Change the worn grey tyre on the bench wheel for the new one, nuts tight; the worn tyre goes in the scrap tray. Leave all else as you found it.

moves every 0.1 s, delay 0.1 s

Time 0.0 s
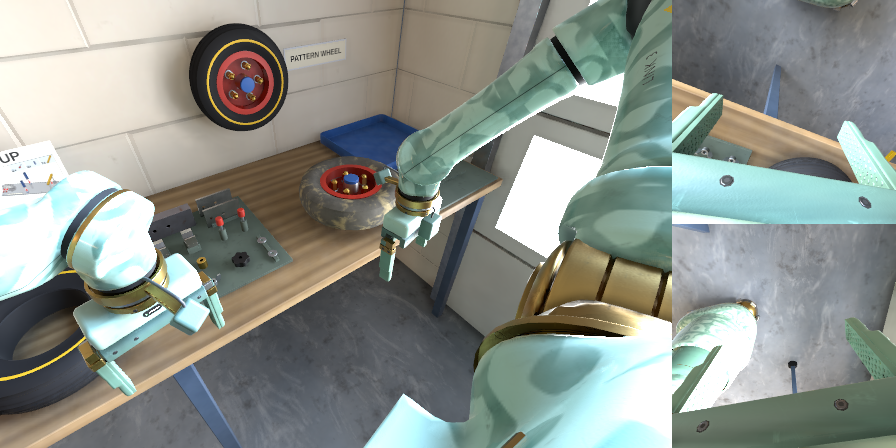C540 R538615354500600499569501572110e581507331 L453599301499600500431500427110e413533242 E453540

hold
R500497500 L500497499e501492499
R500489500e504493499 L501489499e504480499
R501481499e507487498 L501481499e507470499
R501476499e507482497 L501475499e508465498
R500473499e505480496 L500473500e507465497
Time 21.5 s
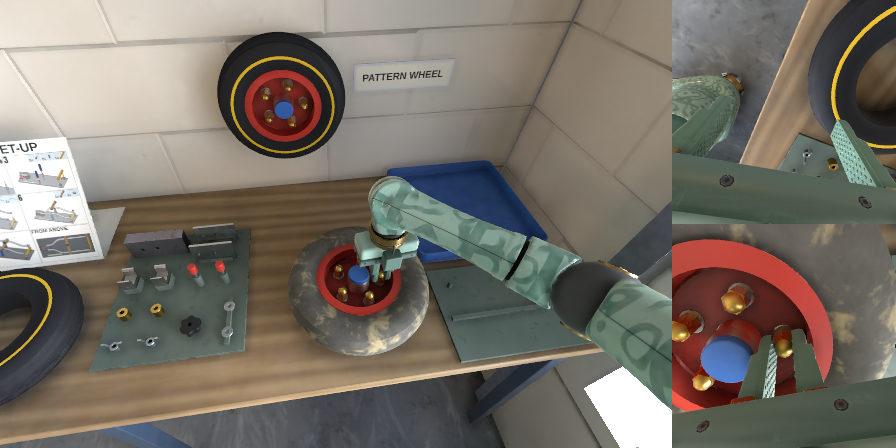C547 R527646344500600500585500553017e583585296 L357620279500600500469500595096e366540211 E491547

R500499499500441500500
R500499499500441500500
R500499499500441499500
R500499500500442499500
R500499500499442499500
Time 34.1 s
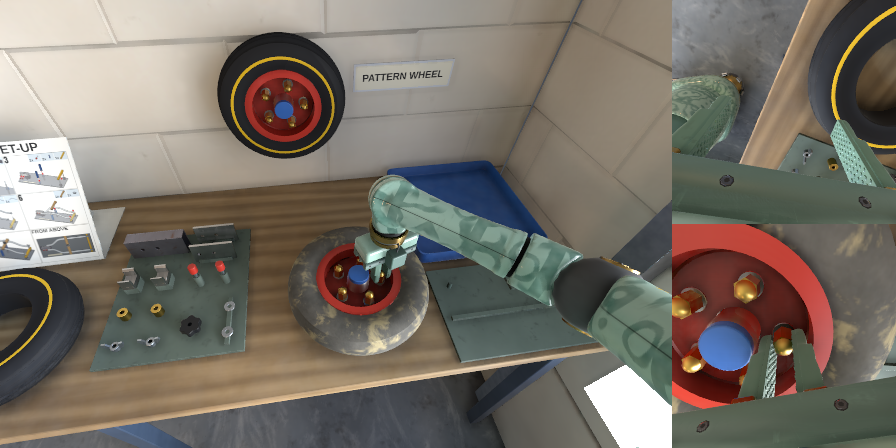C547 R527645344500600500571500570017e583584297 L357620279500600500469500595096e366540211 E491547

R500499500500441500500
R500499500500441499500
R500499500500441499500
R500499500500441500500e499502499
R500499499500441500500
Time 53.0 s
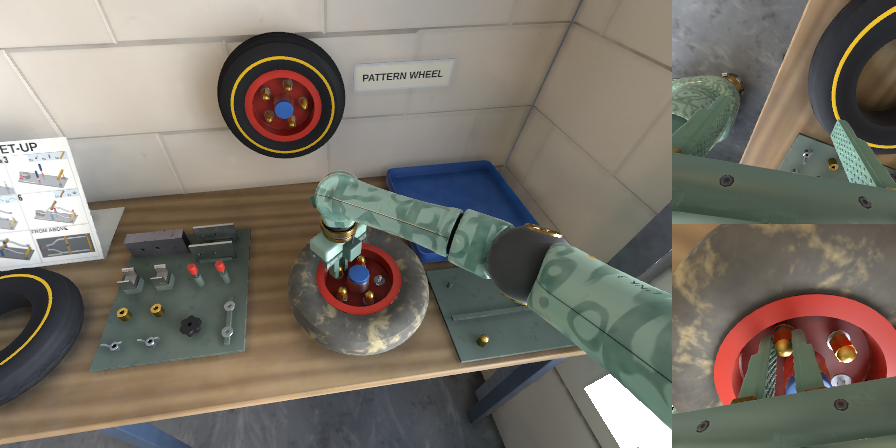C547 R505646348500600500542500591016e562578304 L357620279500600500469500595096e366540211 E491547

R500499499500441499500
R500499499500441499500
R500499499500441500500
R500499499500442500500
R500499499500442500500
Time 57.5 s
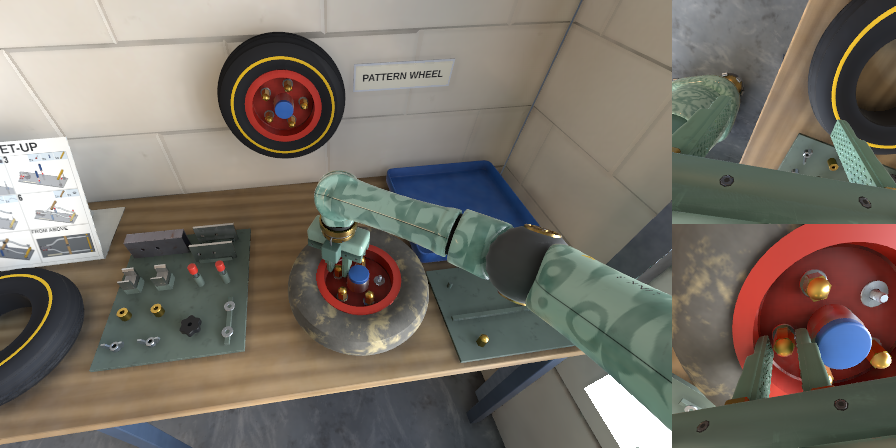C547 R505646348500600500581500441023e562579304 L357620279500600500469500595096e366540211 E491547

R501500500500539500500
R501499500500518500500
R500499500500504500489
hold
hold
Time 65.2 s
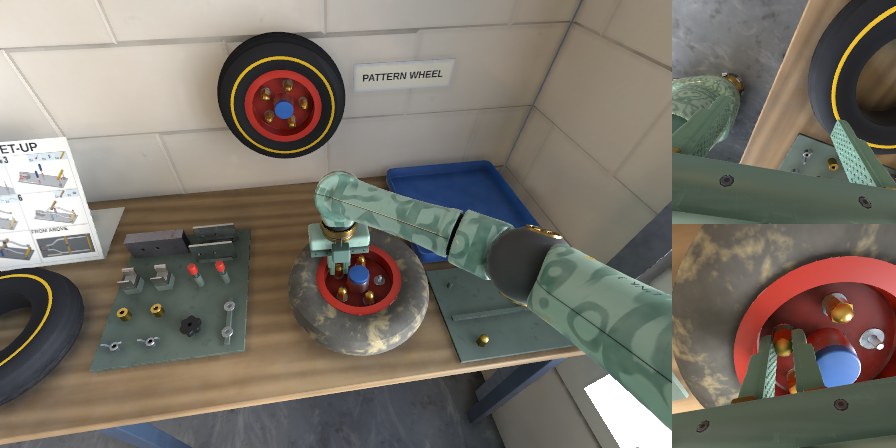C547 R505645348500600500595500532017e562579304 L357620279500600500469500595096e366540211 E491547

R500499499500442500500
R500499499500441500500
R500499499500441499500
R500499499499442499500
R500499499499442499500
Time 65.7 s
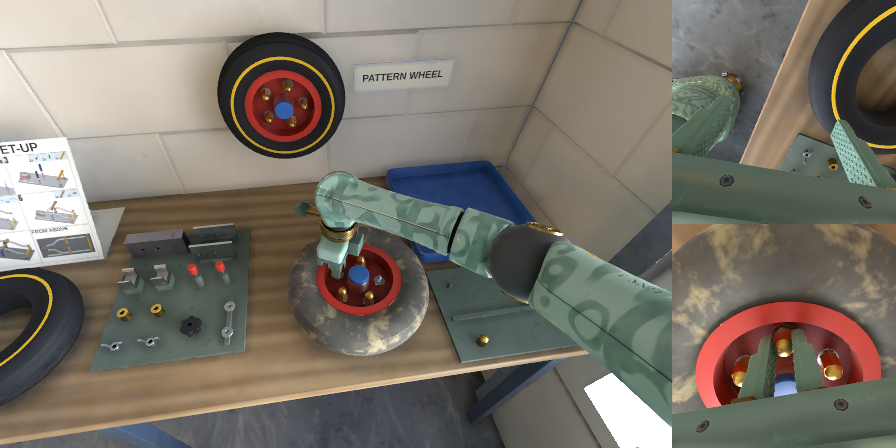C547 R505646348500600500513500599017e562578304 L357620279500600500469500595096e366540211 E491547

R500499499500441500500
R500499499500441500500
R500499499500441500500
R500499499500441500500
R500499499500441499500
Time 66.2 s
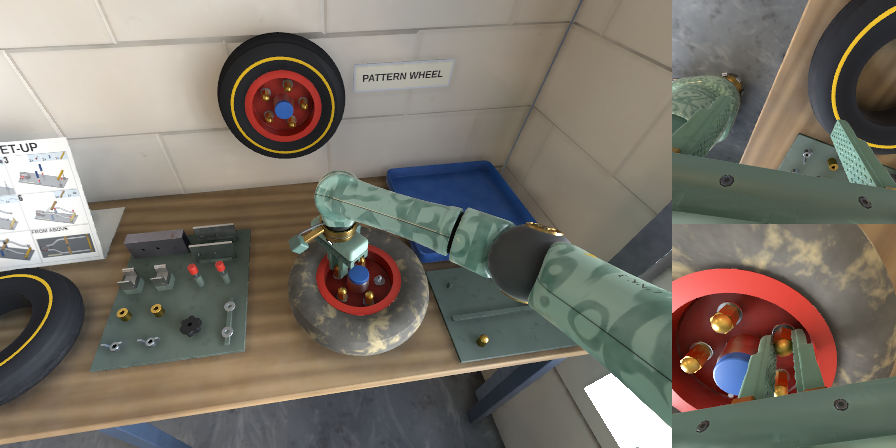C547 R505646348500600500416500554017e563578304 L357620279500600500469500595096e366540211 E491547

R500499499500442499500
R500499499499441500500
R500499499499441500500
R500499499500441499500
R500499499500444500500
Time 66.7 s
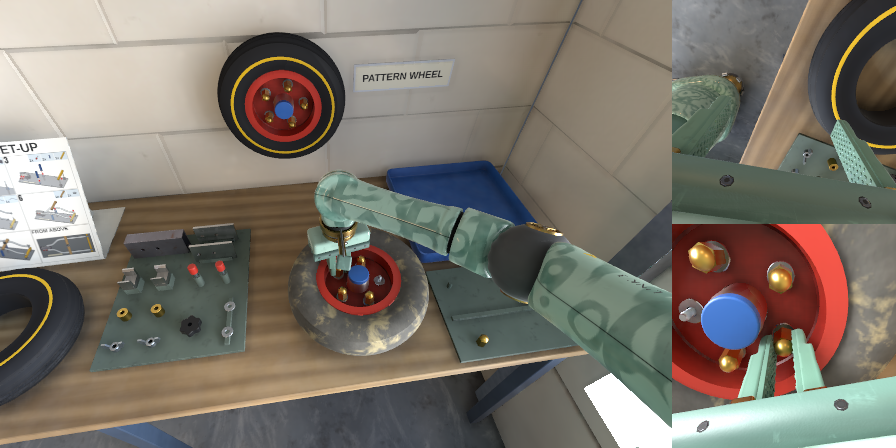C547 R505645348500600500415500448017e562578304 L357620279500600500469500595096e366540211 E491547

R500499499500448500500
R500499499500461499500
R500499499500481500500
hold
hold
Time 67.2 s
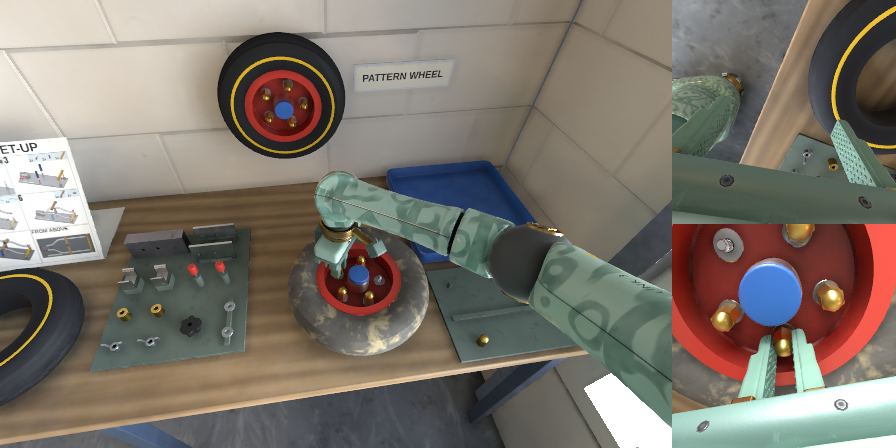C547 R505645348500600501456500410017e563578304 L357620279500600500469500595096e366540211 E491547

R500499499500501500510
R500499499500501500507
hold
hold
R501500501500503500500
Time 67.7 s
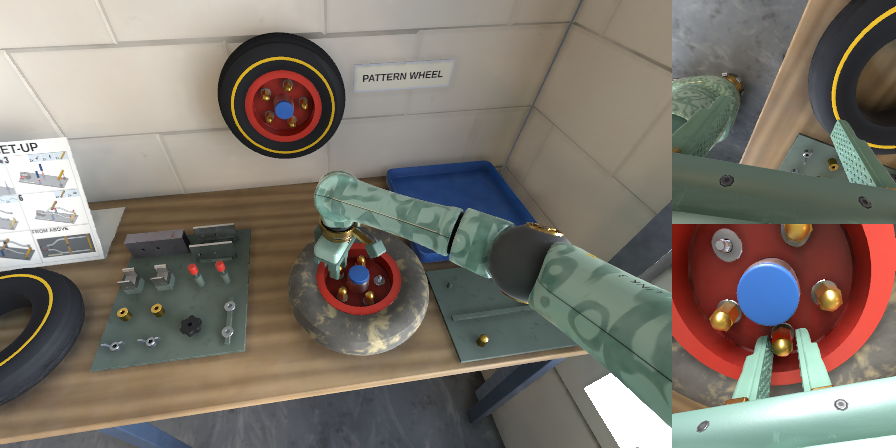C547 R505645348500600501456500410024e563578305 L357620279500600500469500595096e366540211 E491547

R501500500500521500500
R500499500500541500500e500497502
R500499500500552500500
R501500500500556500500
R501500499500558500500
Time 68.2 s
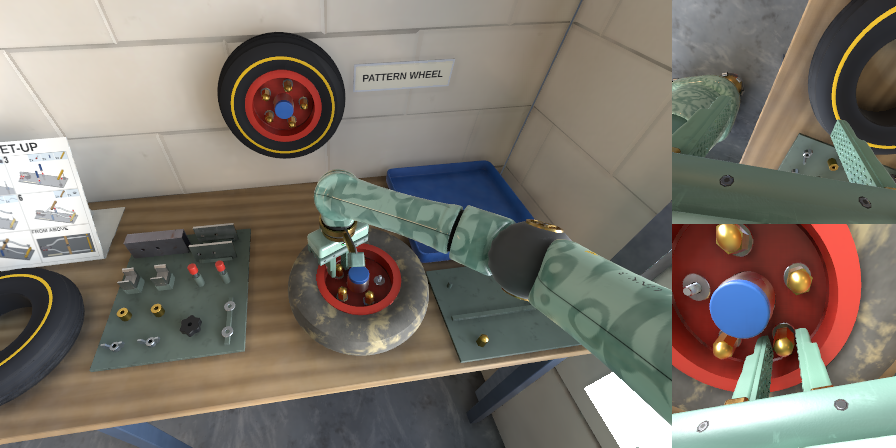C547 R505645348500600500403500475024e563577305 L357620279500600500469500595096e366540211 E491547

R500500500500559500500
R500499500500559500500
R500499499501559500500
R500500500501559500500
R500500500500558500500
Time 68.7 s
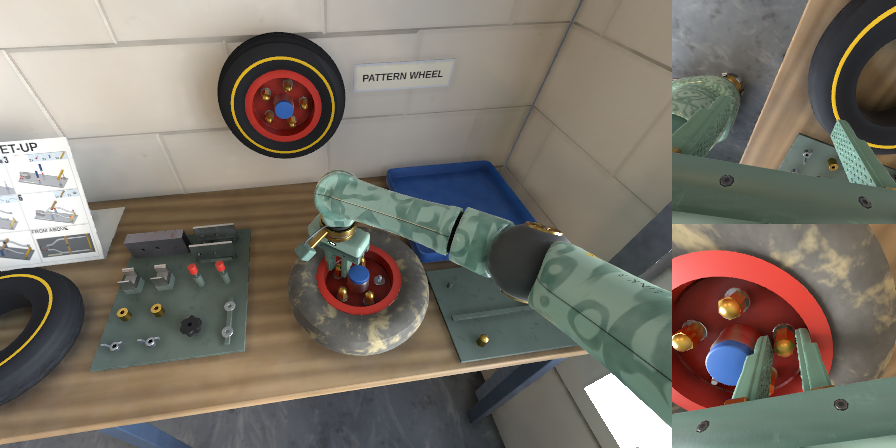C547 R505645348500600500427500569024e562578304 L357620279500600500469500595096e366540211 E491547

R500499499500559500500e501498501
R500499499500559500500
R501500500500558501500
R501500500500558500500
R500499500500559500500
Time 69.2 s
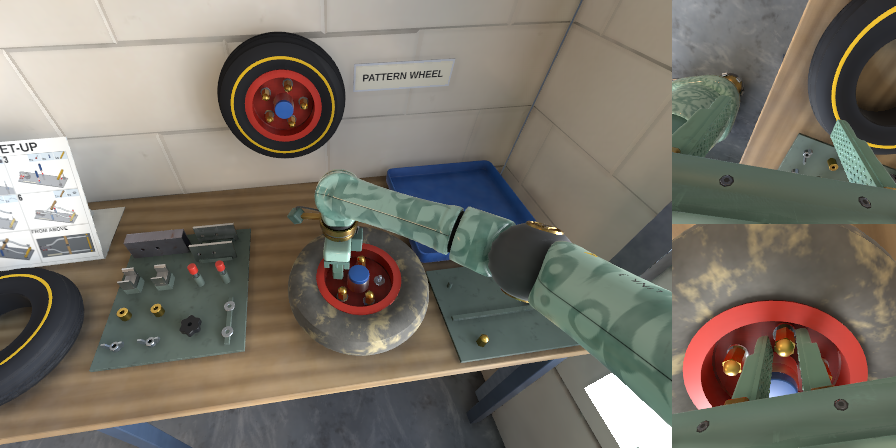C547 R506645348500600500530500595024e562578305 L357620279500600500469500595096e366540211 E491547

R499499500501559500500
R500500499500559500500
R500500499500559501500
R501500500500558500500
R501500500500558500500e501498501
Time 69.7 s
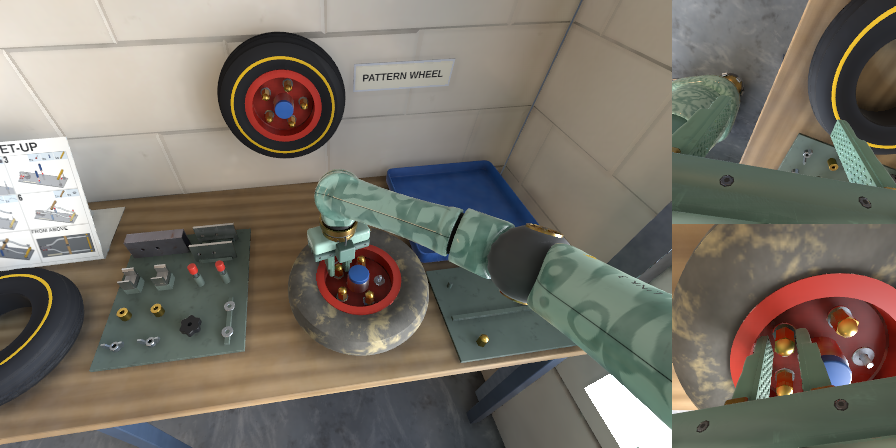C547 R505645348500600500599500514024e562578304 L357620279500600500469500595096e366540211 E491547

R500499499500559500500
R500499499500558500500
R500499500501555500500
R500500500501548500500
R500500500500528500500
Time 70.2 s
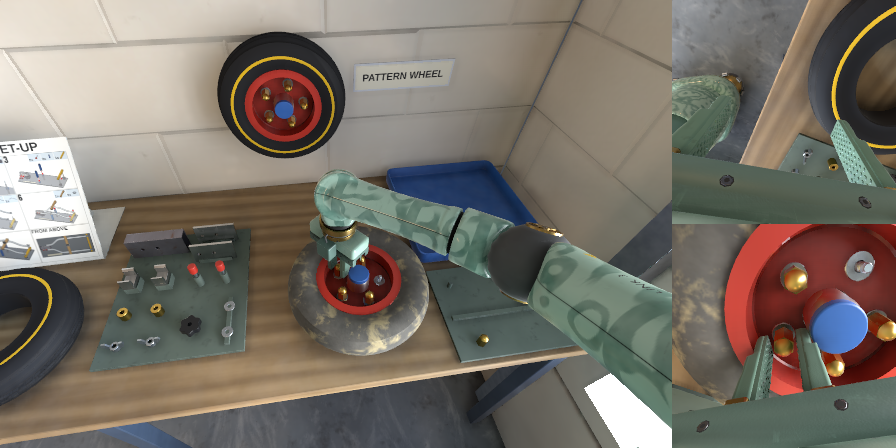C547 R505645348500600500562500422024e562578304 L357620279500600500469500595096e366540211 E491547

R500500500500509500489
hold
hold
R501499499500500500500
R500499499500497500500
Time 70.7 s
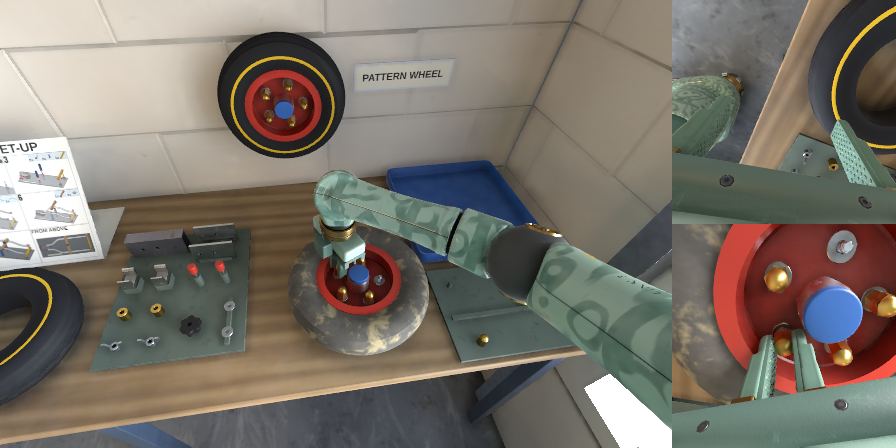C547 R505645348500600500556500417017e562578304 L357620279500600500469500595096e366540211 E491547

R500499499500479500495
R500499499500459500500
R500499499500448500500
R500499499499443500500
R500499499499442500500
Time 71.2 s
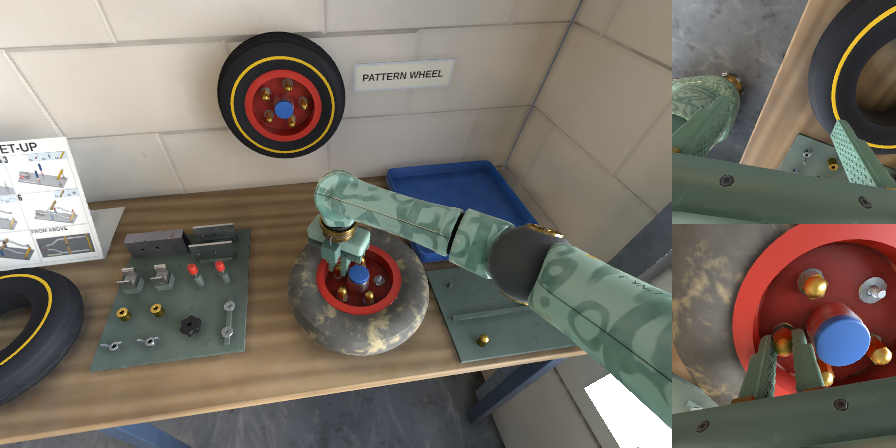C547 R505645348500600500597500477017e562578304 L357620279500600500469500595096e366540211 E491547

R500499499500442500500
R500499499500442500500
R500499499499441500500
R500499499499441499500
R500499499500441499500e500496502
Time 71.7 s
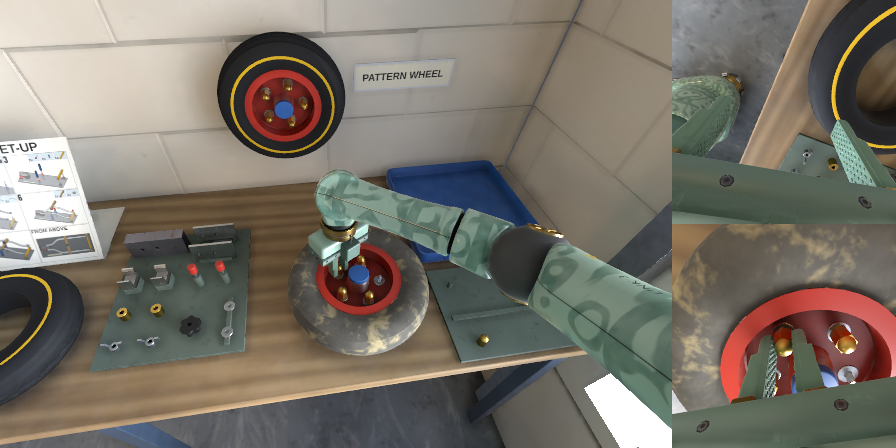C547 R505645348500600500563500577017e562578304 L357620279500600500469500595096e366540211 E491547

R500499499500441500500
R500499499500442500500
R500499499500441500500
R500499499500441500500
R500499499500441499500
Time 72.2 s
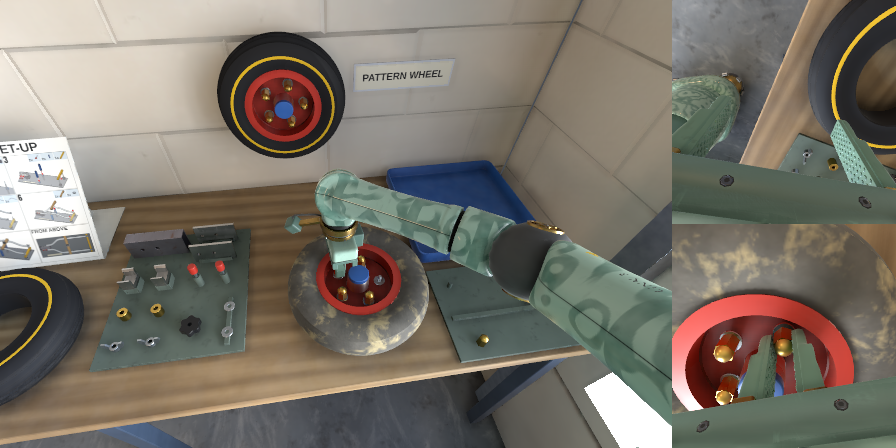C547 R505645348500600500458500591017e563577305 L357620279500600500469500595096e366540211 E491547

R500499499500442499500
R500499499500442500500
R500499499499441500500
R500499499499441499500
R500499499500441500500
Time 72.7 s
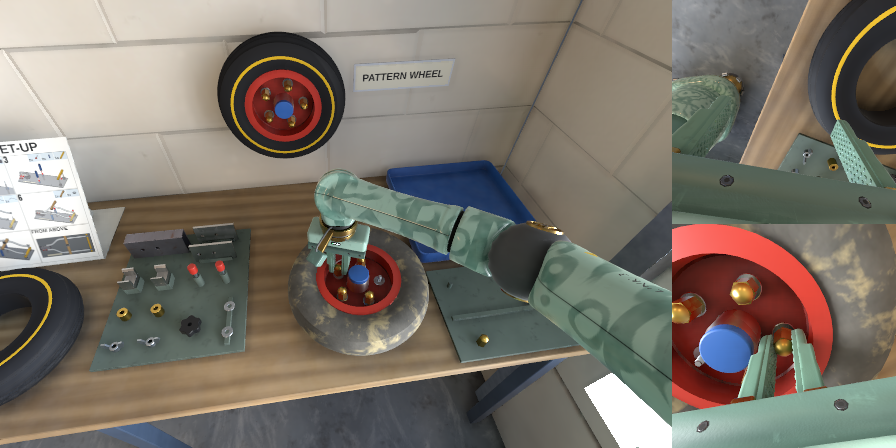C547 R505645348500600500400500502017e562578305 L357620279500600500469500595096e366540211 E491547

R500499499500441500500
R500499499500442500500
R500499499500445500500
R500499499500452500500
R500499499500471500500
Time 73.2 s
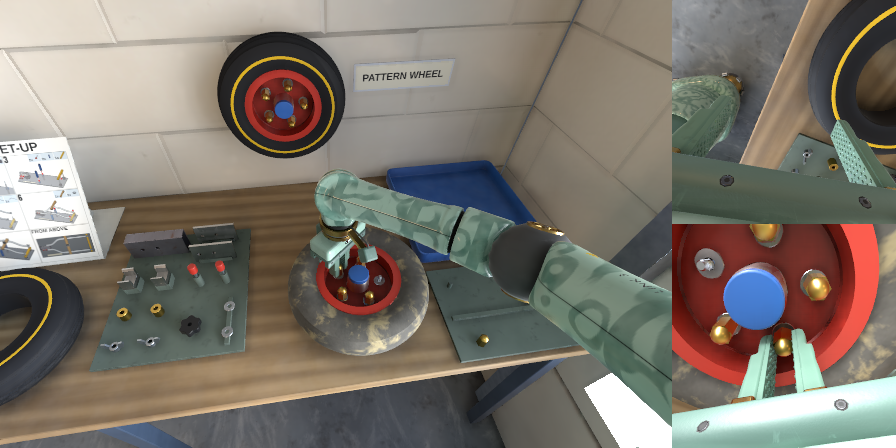C547 R505645348500600500453500412017e563578304 L357620279500600500469500595096e366540211 E491547

hold
hold
hold
R501499499500500500510
R501499499500500500507
hold
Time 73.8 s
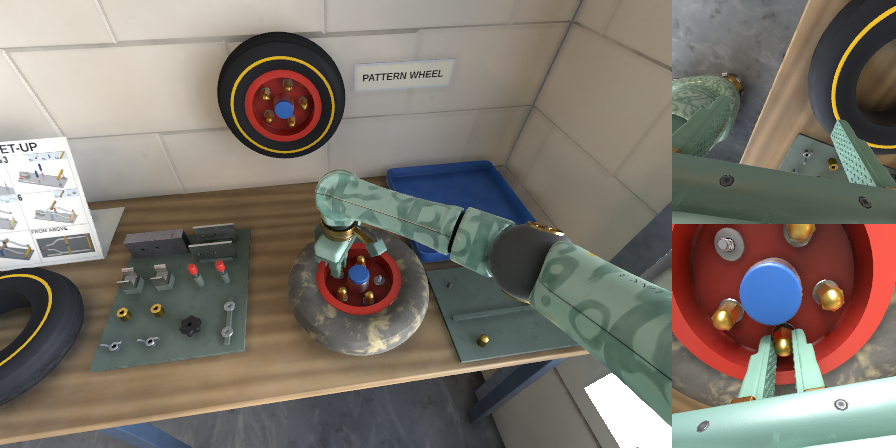C547 R505645348500600500456500410024e563578304 L357620279500600500469500595096e366540211 E491547

hold
R500500501500512500500
R500500500500532500500e499497502
R500499500500547500500
R501499500500555500500
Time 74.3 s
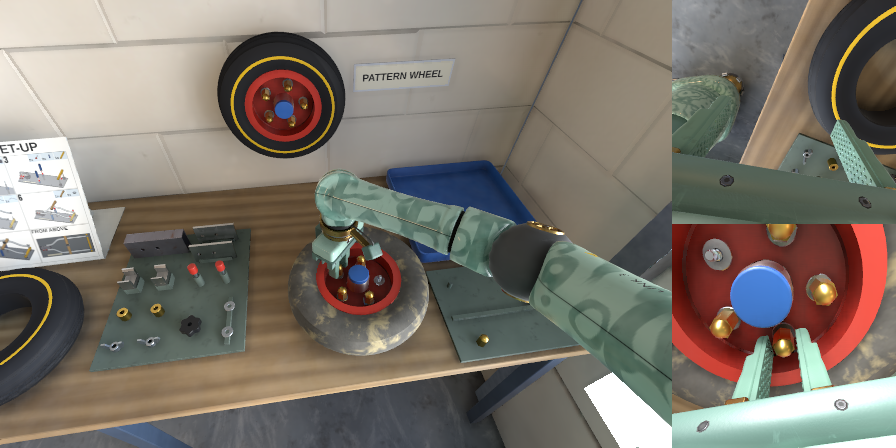C547 R505645348500600500430500429024e563577305 L357620279500600500469500595096e366540211 E491547

R500500499500558500500
R500500499500558500500
R500500500500559500500
R501499500500559500500
R501499500500559500500
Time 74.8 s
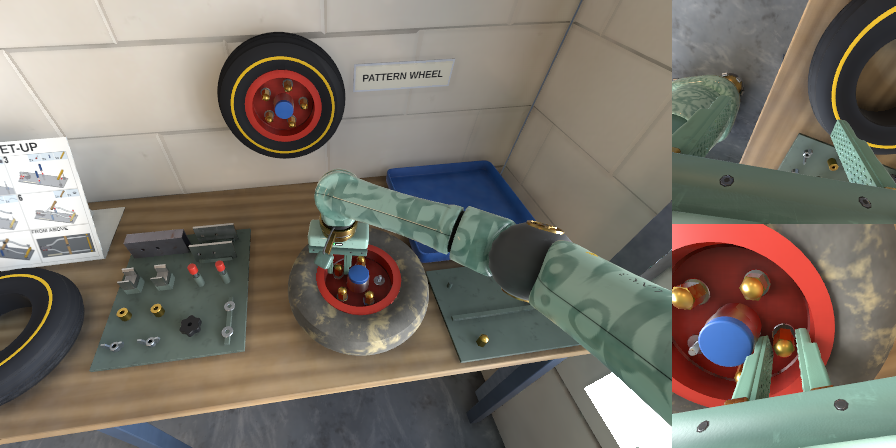C547 R505645348500600500405500530024e563578305 L357620279500600500469500595096e366540211 E491547

R500500500500558500500
R500500499500558500500
R500499499500559500500e500498501
R500499500500559500500
R500500500500559500500
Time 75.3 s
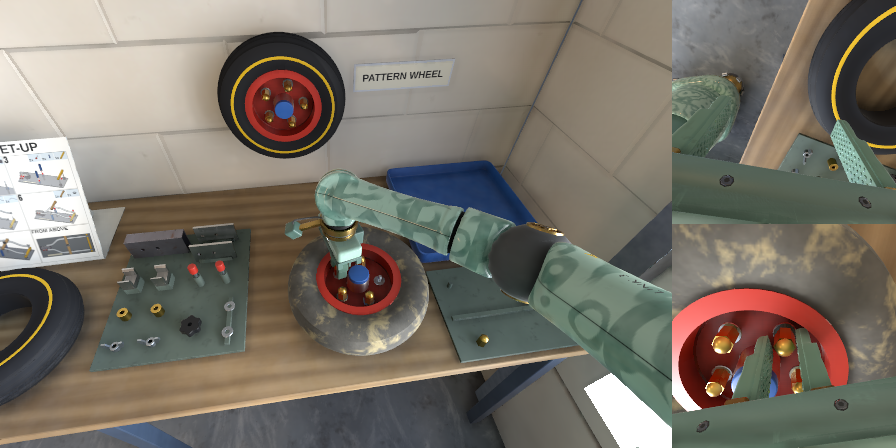C547 R505645348500600500486500599024e563577305 L357620279500600500469500595096e366540211 E491547

R500500499500559500500
R500499499500558500500
R500499500500558500500
R500500500500559500500
R501500499500559500500
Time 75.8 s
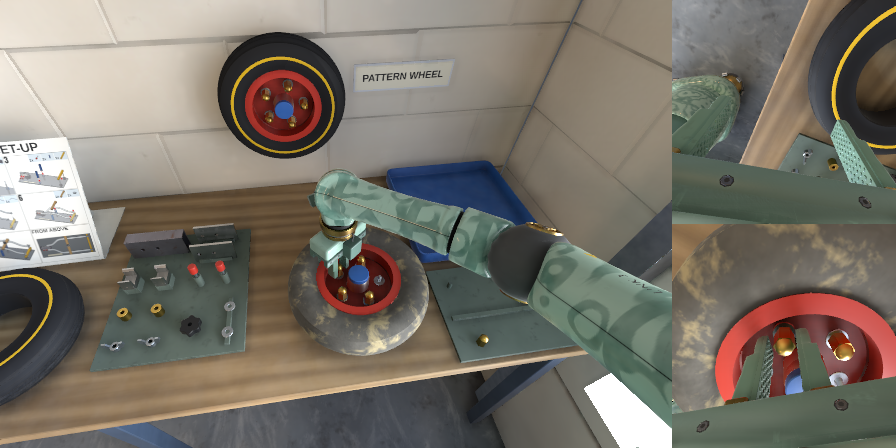C547 R505645348500600500583500556024e562578304 L357620279500600500469500595096e366540211 E491547

R501500499500559500500e502498502
R500500500501559500500
R500499500501559500500
R500499499500556501500
R500500499500552501500
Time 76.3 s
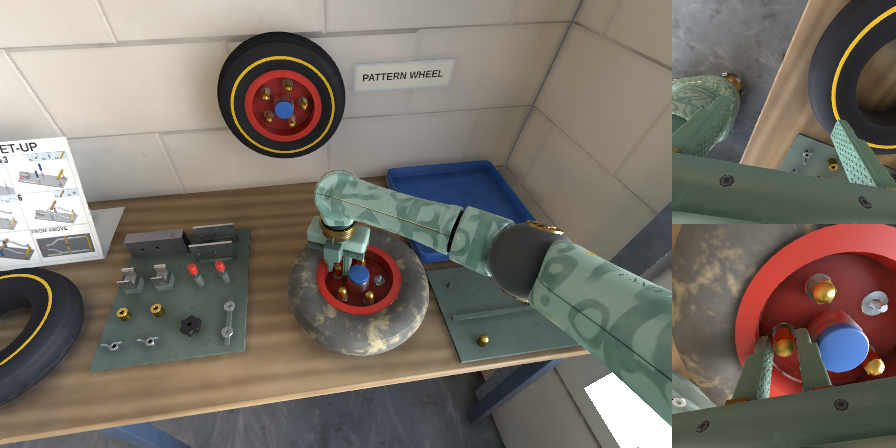C547 R505645348500600500587500450024e563578305 L357620279500600500469500595096e366540211 E491547

R500500500500539500500
R500499500500519500500
R500499500500505500489
hold
hold
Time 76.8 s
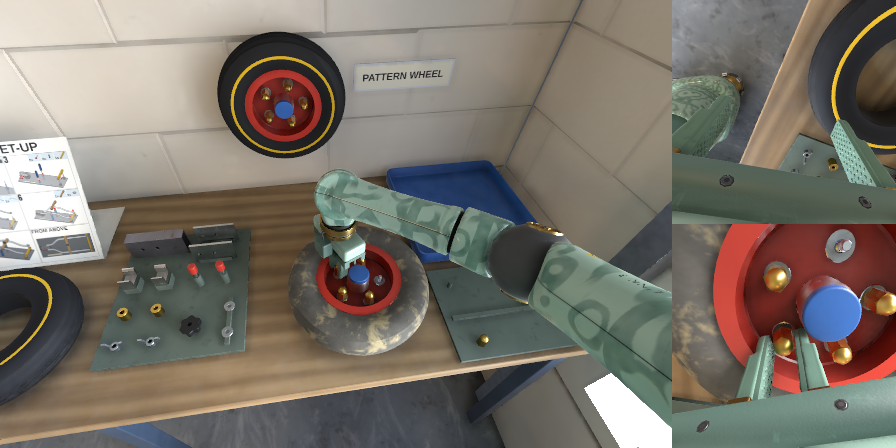C547 R505645348500600500555500416017e562578305 L357620279500600500469500595096e366540211 E491547

hold
R501500500500492500495
R501500500500478500500
R501499500500464500500
R501499500500451500500
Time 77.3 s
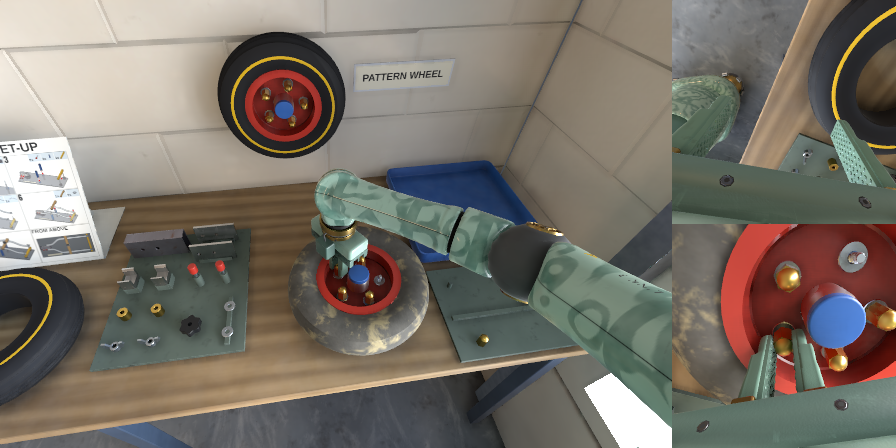C547 R505645348500600500578500438017e563578305 L357620279500600500469500595096e366540211 E491547

R500499500500444500500
R500499500500442500500
R500499500500442500500
R500499500500441500500
R500499500500441500500
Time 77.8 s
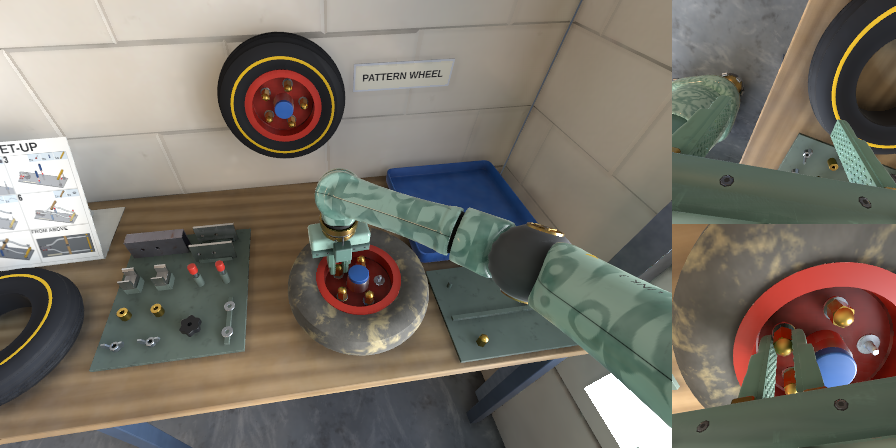C547 R505645348500600500591500541017e563578304 L357620279500600500469500595096e366540211 E491547

R500499500500441499500
R500498500500441499500
R500498500500441500500
R500498499500442500500
R500498499500442500500e500496502
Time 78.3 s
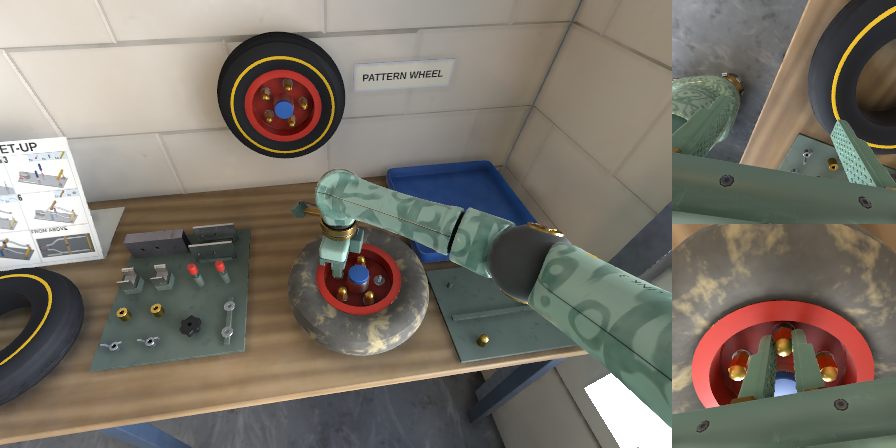C547 R505645348500600500492500600017e563578304 L357620279500600500469500595096e366540211 E491547

R500498499500441500500
R500498499500441499500
R500498499500441499500
R500498499500441500500
R500498499499441500500
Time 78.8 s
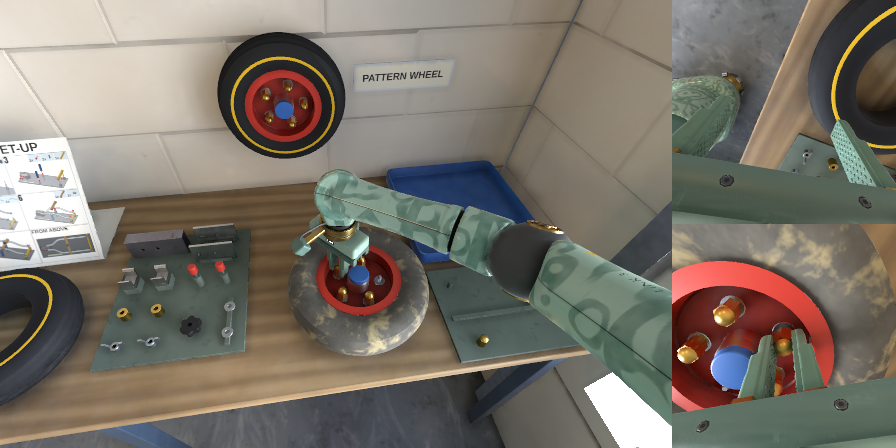C547 R505645348500600500411500546017e563577305 L357620279500600500469500595096e366540211 E491547

R500498499499442500500
R500497499500447500500
R500497499500457500500
R500497499500472500500
R501498499500488500500
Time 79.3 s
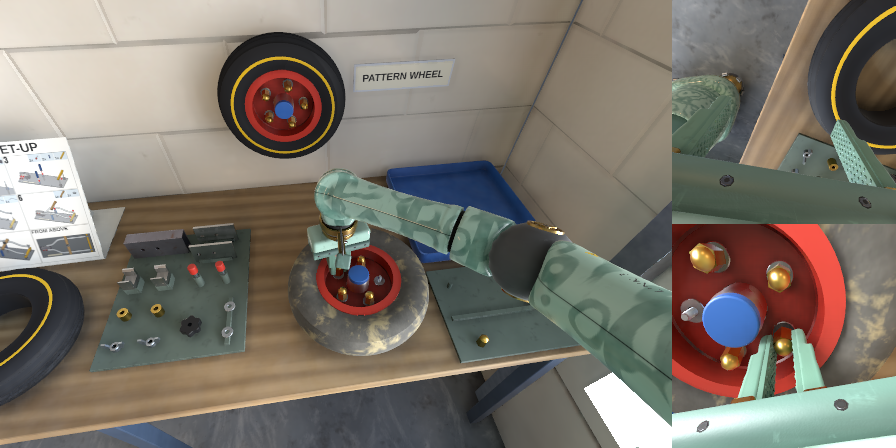C547 R505644348500600500408500460017e563577305 L357620279500600500469500595096e366540211 E491547

hold
hold
hold
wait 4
R501490499
R502479499500501500500
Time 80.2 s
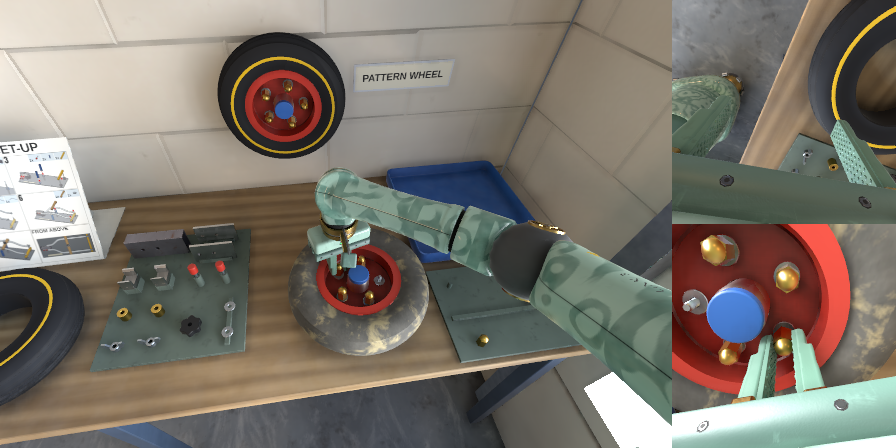C547 R506643348500600500408500460017e564577305 L357620279500600500469500595096e366540211 E491547

R510472496500506500500
R522471492500515500500
R542482486500529500500
R558496480499541500500e562494490
R567503476499546500500
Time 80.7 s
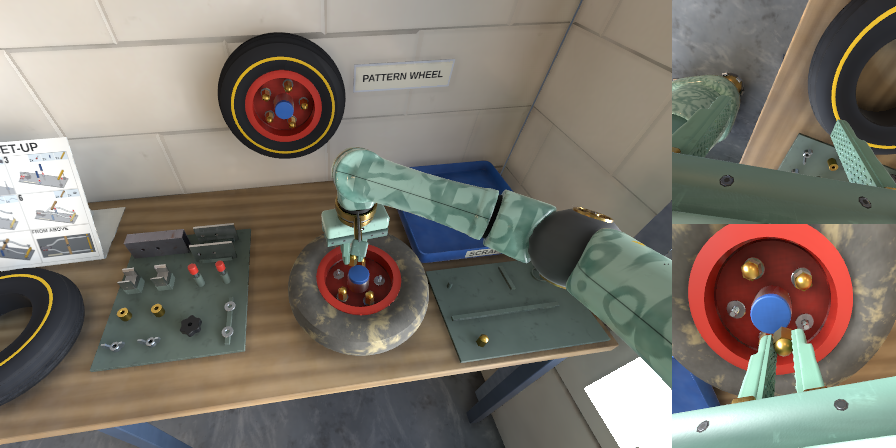C547 R519632343500600501400500492017e585573304 L357620279500600500469500595096e367540211 E491547

R568503476499547500500
R567504476499547500500
R568504476499548500500
R568504475499548500500
R568504475499548500500
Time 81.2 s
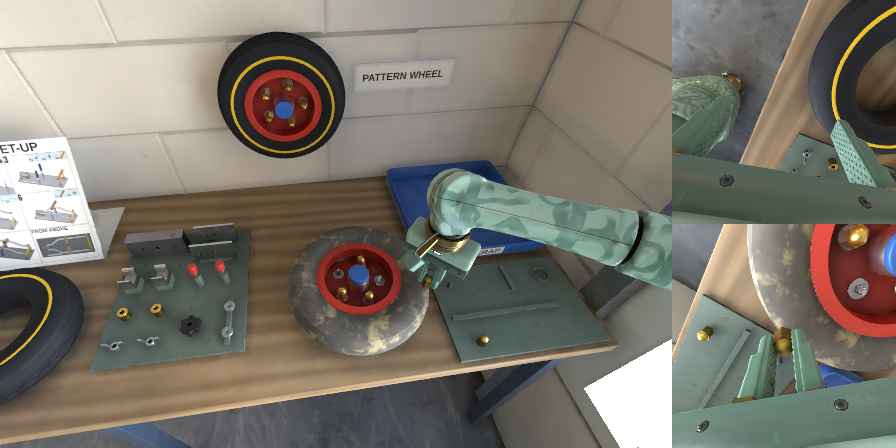C547 R559634329500600500438500578017e617566287 L357620279500600500469500595096e366540211 E491547

R567506477499548500500
R562510478500546500500
R550522482500543500500
R536535488500539500500
R519542494500531499500
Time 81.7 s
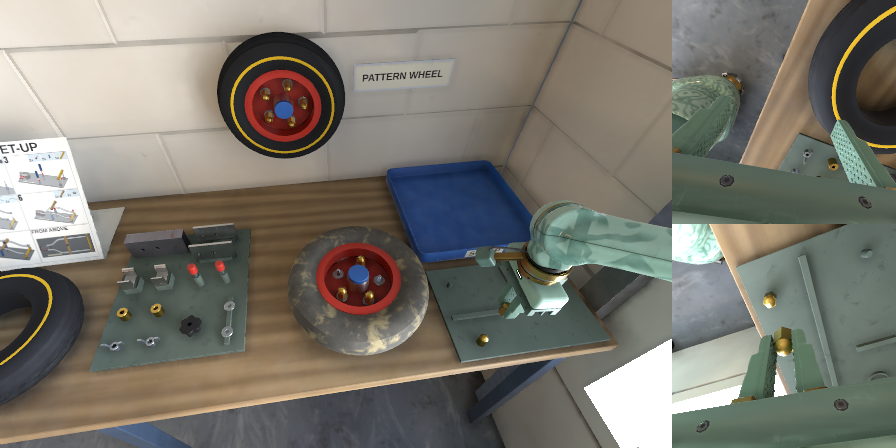C547 R587642319499600500511500599017e632559269 L357620279500600500469500595096e366540211 E491547

R507543498500523499500
R501535500500515500500
R500526499500509500500
R499517499501505500500
R499511499
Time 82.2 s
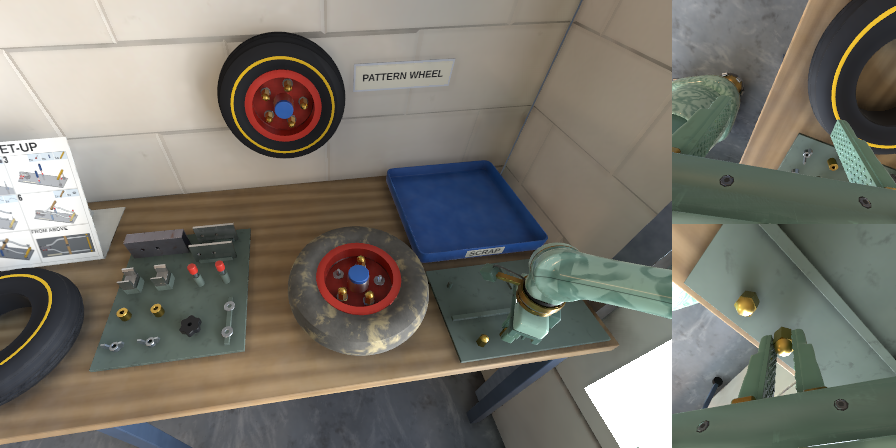C547 R590662318500600500545500589017e628567270 L357620279500600500469500595096e366540211 E491547

R500505500
R500501500
hold
hold
R500501500500500500510
hold
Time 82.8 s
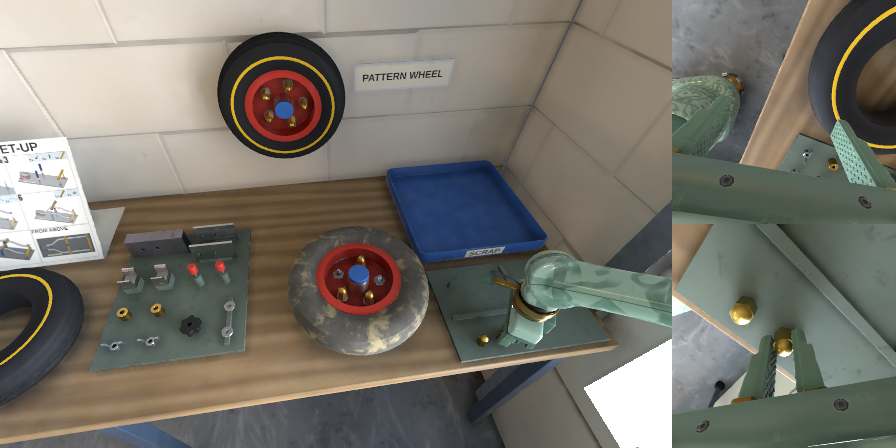C547 R590663318500600500545500589019e628568271 L357620279500600500469500595096e366540211 E491547

hold
hold
R500494500
R500486500
R496475500500502500500
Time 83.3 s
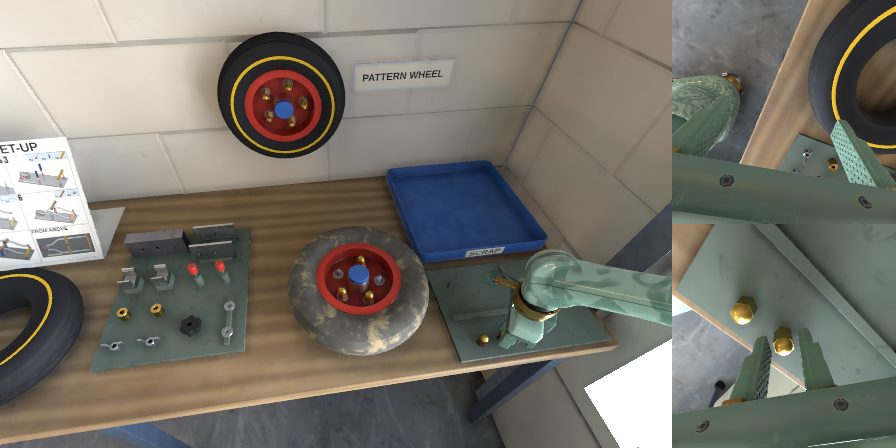C547 R590661318500600500545500589027e629566270 L357620279500600500469500595096e366540211 E491547

R489465502500506500500
R480458504500513500500
R471454506500519500500
R461458507500527501500
R452468509500535501500
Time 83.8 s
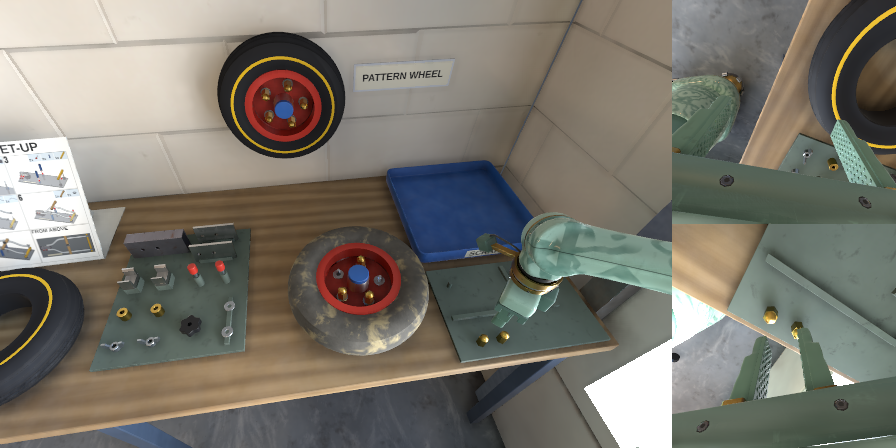C547 R577639320500600501569500572027e629561274 L357620279500600500469500595096e366540211 E491547

R446480511499541500500e473510534
R445492511500544500500
R445499511500545501500
R446501510500545501500
R446500510500544501500
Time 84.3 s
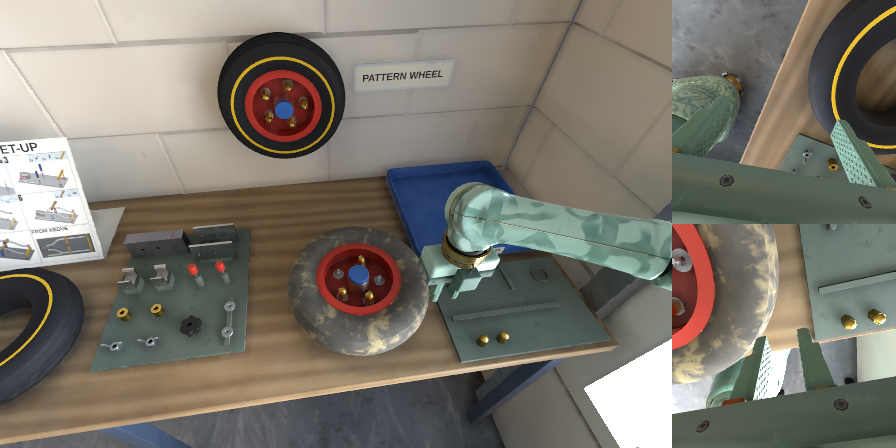C547 R545634327500600499600500491027e611568292 L357620279500600500469500595096e366540211 E491547

R446500510501544501500
R449502510501544500500
R455504509501541500500
R467507505500535501497
R484511502500526501500
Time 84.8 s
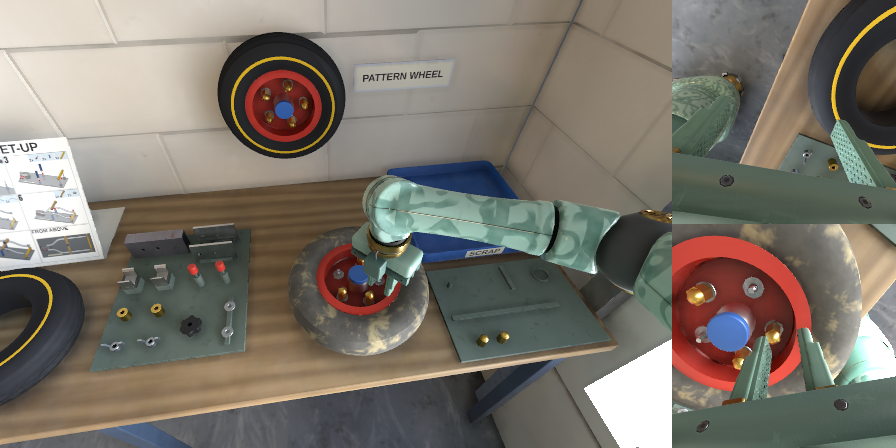C547 R522636331501600500571499429024e589572303 L357620279500600500469500595096e367540211 E491547

R497511501501516501500
hold
R501501500
R500500500500500500500
hold
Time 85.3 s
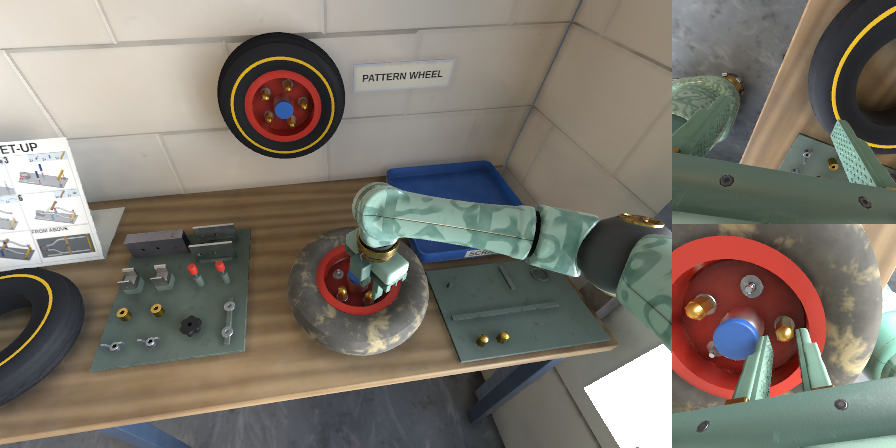C547 R521639332500600500560500420024e587573303 L357620279500600500469500595096e366540211 E491547

hold
hold
R501507499
R500515498
R500517498
R500514500
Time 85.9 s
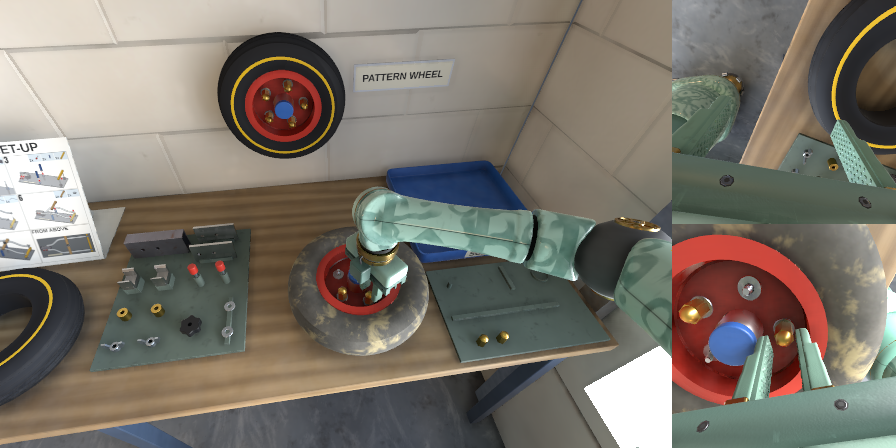C547 R521644331500600500560500420024e586576302 L357620279500600500469500595096e366540211 E491547

R500508500
R500502499500500500489
hold
hold
hold
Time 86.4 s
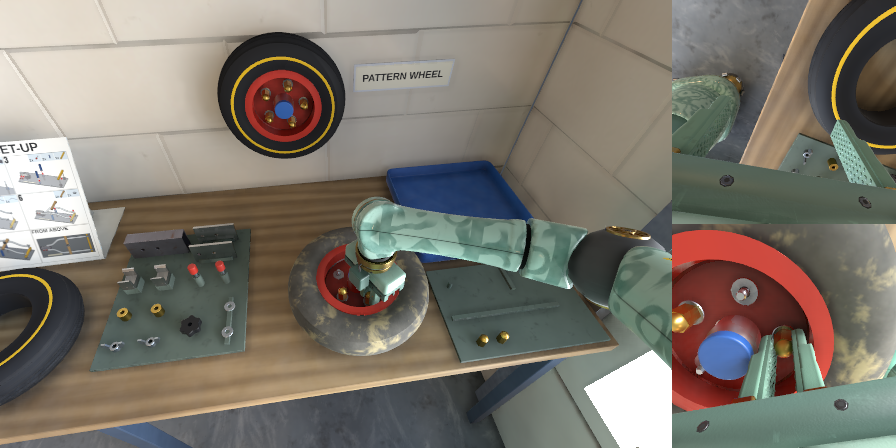C547 R521646331500600500560500420017e586577301 L357620279500600500469500595096e366540211 E491547

R500499500500498500492
R500499500500487500492
R500499500500473500492
R500499500500458500500
R501499500500447500500
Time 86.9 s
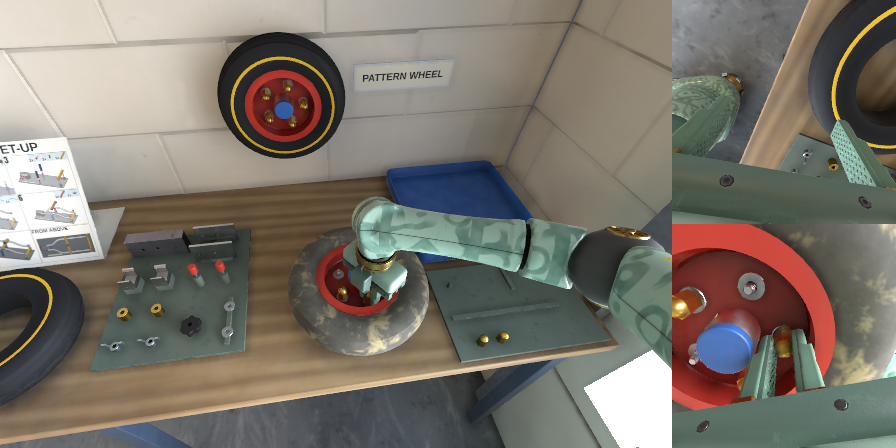C547 R521646331500600500586500449016e586577302 L357620279500600500469500595096e366540211 E491547

R501499499500443500500
R501499499500442500500
R501499499500441499500
R501499499500441499500
R501499499500441499500
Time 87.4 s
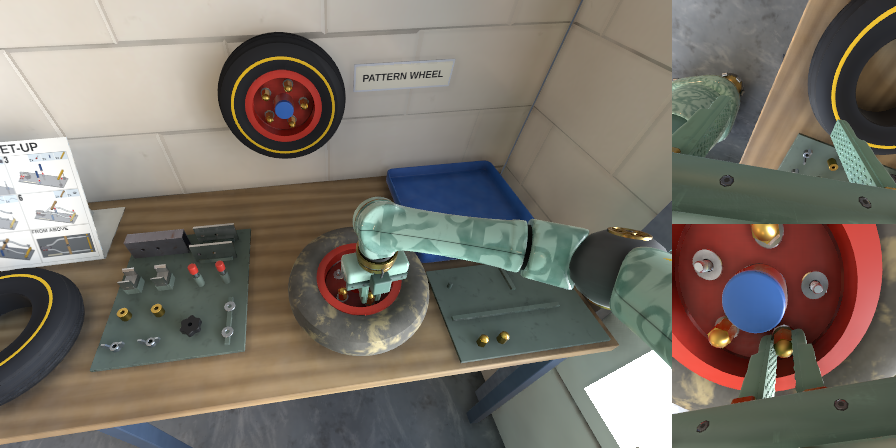C547 R521646331499600500590500544016e586577301 L357620279500600500469500595096e366540211 E491547

R501499499500441499500
R501499500500441499500
R501499500500442499500
R501499500500442499500
R501499500500441499500
